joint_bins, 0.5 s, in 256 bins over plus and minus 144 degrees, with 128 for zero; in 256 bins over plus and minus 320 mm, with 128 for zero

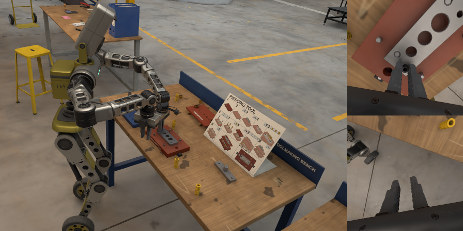R joints 121 77 -116 113 -82 92 -25, 375 -360 192, 0 0 -100, 87 -50 0, 21. L joints 92 -10 -112 59 -77 72 34, 471 -95 61, 1 -1 -100, -53 -85 1, 12. Torso joints 417. Base. Camera 322 -1542 1032, 13 85 -51, 99 -9 10

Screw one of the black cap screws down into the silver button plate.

128 128 128 128 128 128 128 48 126 129 131 127 125 130 73 0 128 128 128 128
